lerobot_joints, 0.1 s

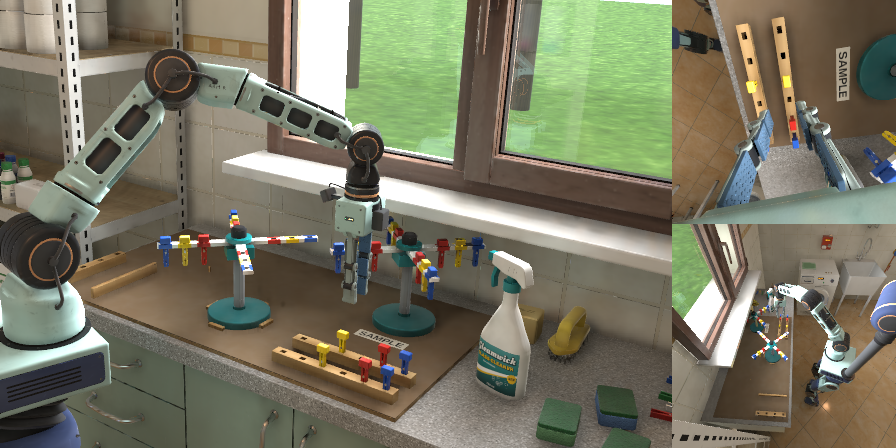R joints -4 39 -37 81 25 69 27, 554 -193 1082, -1 1 -100, 90 43 0, 36. Torso joints 430. Base. Camera -347 -1251 1695, 59 74 -33, 79 -61 4
{"j1.pos": -3.5, "j2.pos": 39.3, "j3.pos": -37.5, "j4.pos": 81.3, "j5.pos": 25.0, "j6.pos": 68.5, "j7.pos": 27.3, "grip.pos": 26, "t1.pos": 430.3, "forward.pos": 0.0, "left.pos": 0.0, "turn_left.pos": 0.0}

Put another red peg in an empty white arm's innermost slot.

{"j1.pos": 2.2, "j2.pos": 46.0, "j3.pos": -36.4, "j4.pos": 74.3, "j5.pos": 27.9, "j6.pos": 68.5, "j7.pos": 28.1, "grip.pos": 26, "t1.pos": 430.2, "forward.pos": 0.0, "left.pos": 0.0, "turn_left.pos": 0.0}
